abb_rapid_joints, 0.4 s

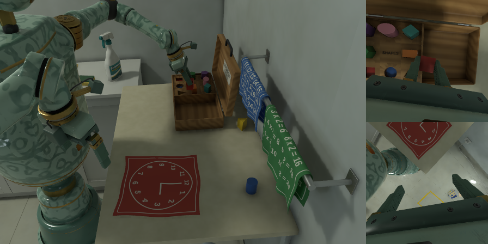R joints 120 68 -90 134 150 -110 33, 320 -236 351, 6 17 -98, 94 -34 0, 110. L joints 84 90 -99 110 84 -57 48, 427 489 134, 42 3 -91, 9 -100 1, 30. Torso joints 399. Base. Camera 642 -684 805, -17 78 -60, 98 19 -4
T_ROB_R: MoveAbsJ [120.0,68.3,-89.8,133.6,149.9,-110.1,33.4], vmax, fine, tool0;
T_ROB_R: g_MoveTo 110.0;
T_ROB_L: MoveAbsJ [83.5,89.9,-99.3,109.8,84.3,-57.0,48.4], vmax, fine, tool0;
T_ROB_L: g_MoveTo 30.1;
Set_torso [399.4];
Set_base [0.0,0.0,0.0];

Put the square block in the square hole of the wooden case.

T_ROB_R: MoveAbsJ [120.1,68.2,-89.9,133.7,149.9,-110.0,33.4], vmax, fine, tool0;
T_ROB_L: MoveAbsJ [84.3,98.4,-101.1,105.5,89.8,-53.5,37.7], vmax, fine, tool0;
T_ROB_L: g_MoveTo 24.3;
